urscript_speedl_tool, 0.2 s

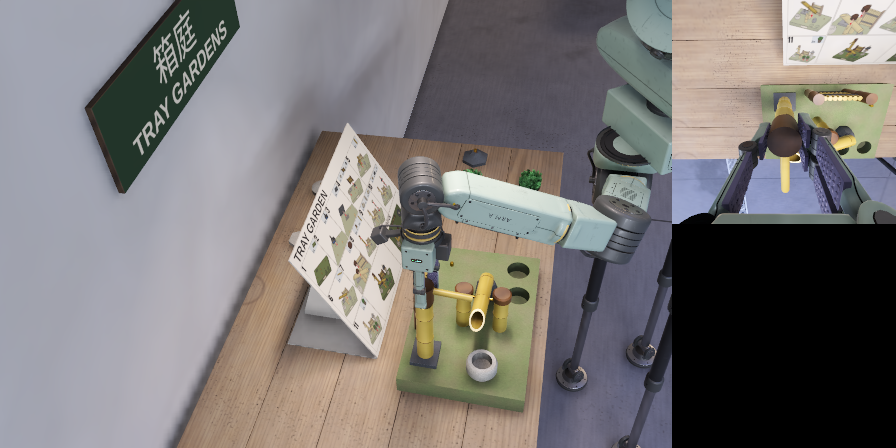R 57 1006 856, 0 100 0, 28 0 96, 34. Base. Camera 2091, -7 69 72, 100 10 0

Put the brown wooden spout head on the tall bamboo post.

speedl(in_tool([-0.001, -0.001, 0.020, 0.00, 0.00, 0.00]), a=5)
rq_move(253)
set_base([0.000, 0.000, 0.00])
